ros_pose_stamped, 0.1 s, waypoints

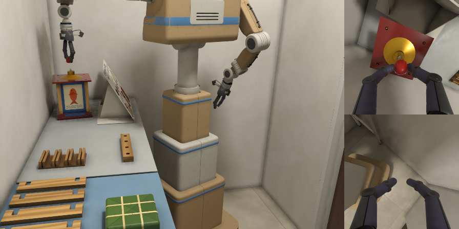R 122 -333 791, 41 -1 -91, 25 -96 12, 21, tips 0 -19 146, 0 19 147. L 450 428 1082, -1 -1 -100, -100 -10 1, 24, tips 0 19 146, 0 -21 146. Base. Camera -1170 936 1341, 77 -55 -32, -58 -81 2
right_pose: {position: {x: 0.1224, y: -0.3333, z: 0.7907}, orientation: {x: 0.969, y: 0.135, z: 0.205, w: 0.033}}
right_gripper: {position: 0.0210}
right_thumb: {thumb_x: 0.0000, thumb_y: -0.0190, thumb_z: 0.1460}
right_index: {index_x: 0.0000, index_y: 0.0187, index_z: 0.1465}
left_pose: {position: {x: 0.4503, y: 0.4284, z: 1.0823}, orientation: {x: 0.741, y: -0.671, z: -0.002, w: 0.005}}
left_gripper: {position: 0.0237}
left_thumb: {thumb_x: 0.0000, thumb_y: 0.0189, thumb_z: 0.1458}
left_index: {index_x: 0.0000, index_y: -0.0215, index_z: 0.1461}
base: {forward: 0.0000, left: 0.0000, turn_left: 0.000}

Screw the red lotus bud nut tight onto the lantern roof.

right_pose: {position: {x: 0.1216, y: -0.3328, z: 0.7912}, orientation: {x: 0.969, y: 0.135, z: 0.206, w: 0.032}}
right_gripper: {position: 0.0209}
right_index: {index_x: 0.0000, index_y: 0.0191, index_z: 0.1465}
left_pose: {position: {x: 0.4575, y: 0.4246, z: 1.0725}, orientation: {x: 0.740, y: -0.673, z: 0.000, w: 0.005}}
left_gripper: {position: 0.0093}
left_thumb: {thumb_x: 0.0000, thumb_y: 0.0038, thumb_z: 0.1402}
left_index: {index_x: 0.0000, index_y: 0.0014, index_z: 0.1375}
